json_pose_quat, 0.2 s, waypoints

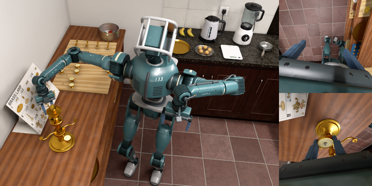R 368 -547 193, 19 26 -95, -81 59 0, 40. L 382 229 443, 0 0 -100, 0 -100 0, 110. Base. Camera 1220 319 1407, -69 -23 -68, -36 93 4
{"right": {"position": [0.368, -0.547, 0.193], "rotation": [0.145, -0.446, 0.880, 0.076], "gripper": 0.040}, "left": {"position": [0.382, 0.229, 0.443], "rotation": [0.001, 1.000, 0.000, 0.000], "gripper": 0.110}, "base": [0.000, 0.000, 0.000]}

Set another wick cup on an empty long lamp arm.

{"right": {"position": [0.380, -0.543, 0.184], "rotation": [0.148, -0.411, 0.897, 0.070], "gripper": 0.031}, "left": {"position": [0.382, 0.228, 0.443]}}
